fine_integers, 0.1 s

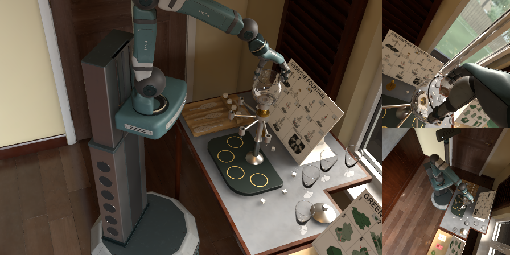R 459 193 456, 0 0 -100, 91 41 0, 86, tips 15 -8 124, 21 93 125, 4 93 126. Base. Camera 627 -1175 1415, -24 70 -67, 94 35 4
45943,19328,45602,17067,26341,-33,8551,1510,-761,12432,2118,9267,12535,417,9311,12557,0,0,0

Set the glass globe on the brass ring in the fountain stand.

45859,19566,45757,17112,26327,-31,7078,1530,1939,12733,2016,7372,12532,476,8204,12502,22,0,4
